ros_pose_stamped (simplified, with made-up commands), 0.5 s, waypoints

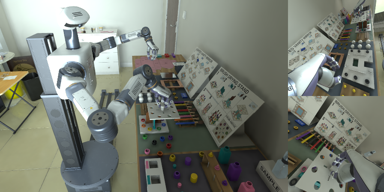R 525 -227 152, 1 0 -100, 100 0 1, 16, tips 15 31 124, 23 62 126, 6 62 125, -10 42 56, -22 41 51. L 526 407 199, -15 -14 -98, -67 75 0, 21, tips 15 -29 124, 24 -65 125, 7 -65 125, -10 -40 66, -22 -39 59. Base. Camera 370 -1020 680, 6 86 -51, 100 -7 -1
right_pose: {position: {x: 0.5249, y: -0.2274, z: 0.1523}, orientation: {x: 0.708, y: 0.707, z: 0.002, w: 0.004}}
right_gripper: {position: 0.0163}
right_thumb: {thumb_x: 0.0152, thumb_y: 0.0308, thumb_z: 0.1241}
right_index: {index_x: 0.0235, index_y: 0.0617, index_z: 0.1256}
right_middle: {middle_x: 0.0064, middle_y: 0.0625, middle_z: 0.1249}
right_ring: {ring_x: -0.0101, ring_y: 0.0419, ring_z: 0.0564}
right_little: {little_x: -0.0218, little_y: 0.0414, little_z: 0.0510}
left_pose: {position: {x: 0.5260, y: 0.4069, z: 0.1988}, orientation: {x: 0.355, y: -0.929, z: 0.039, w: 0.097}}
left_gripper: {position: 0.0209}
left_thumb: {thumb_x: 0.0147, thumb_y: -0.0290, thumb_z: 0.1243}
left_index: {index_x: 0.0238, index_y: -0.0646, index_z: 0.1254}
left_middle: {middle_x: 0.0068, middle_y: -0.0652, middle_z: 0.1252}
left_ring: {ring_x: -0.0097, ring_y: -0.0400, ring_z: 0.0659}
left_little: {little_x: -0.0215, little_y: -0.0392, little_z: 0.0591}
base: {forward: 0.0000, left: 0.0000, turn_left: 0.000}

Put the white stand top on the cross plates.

right_pose: {position: {x: 0.4801, y: -0.1985, z: 0.1379}, orientation: {x: 0.704, y: 0.710, z: 0.000, w: 0.000}}
right_gripper: {position: 0.0018}
right_thumb: {thumb_x: 0.0161, thumb_y: 0.0402, thumb_z: 0.1213}
right_index: {index_x: 0.0226, index_y: 0.0568, index_z: 0.1244}
right_middle: {middle_x: 0.0063, middle_y: 0.0584, middle_z: 0.1231}
right_ring: {ring_x: -0.0107, ring_y: 0.0424, ring_z: 0.0559}
right_little: {little_x: -0.0215, little_y: 0.0414, little_z: 0.0509}
left_thumb: {thumb_x: 0.0150, thumb_y: -0.0286, thumb_z: 0.1250}
left_index: {index_x: 0.0236, index_y: -0.0653, index_z: 0.1255}
left_middle: {middle_x: 0.0068, middle_y: -0.0651, middle_z: 0.1251}
left_ring: {ring_x: -0.0097, ring_y: -0.0401, ring_z: 0.0658}
left_little: {little_x: -0.0209, little_y: -0.0390, little_z: 0.0583}
